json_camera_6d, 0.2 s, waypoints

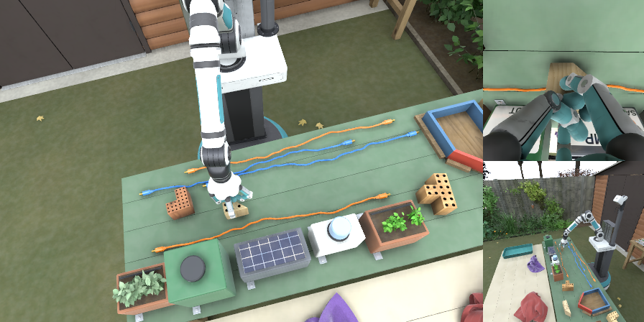R -41 136 1023, 11 62 78, 74 47 -48, 53, tips 0 30 96, 5 -2 145, 16 22 108, -26 39 147, 15 4 114. Base. Camera 1028, -10 -47 -88
{"arm": {"position": [-0.041, 0.136, 1.023], "rotation": [0.666, -0.628, 0.402, 0.737, 0.471, -0.485], "gripper": 0.053, "thumb": [0.000, 0.030, 0.096], "index": [0.005, -0.002, 0.145], "middle": [0.016, 0.022, 0.108], "ring": [-0.026, 0.039, 0.147], "little": [0.015, 0.004, 0.114]}, "base": [0.000, 0.000, 0.000]}

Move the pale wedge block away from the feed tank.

{"arm": {"position": [-0.044, 0.123, 1.003], "rotation": [0.656, -0.640, 0.400, 0.744, 0.462, -0.483], "gripper": 0.037, "thumb": [0.000, 0.028, 0.100], "index": [-0.006, 0.009, 0.135], "middle": [0.016, 0.022, 0.109], "ring": [-0.016, 0.026, 0.143], "little": [0.019, 0.006, 0.107]}, "base": [0.000, 0.000, 0.000]}
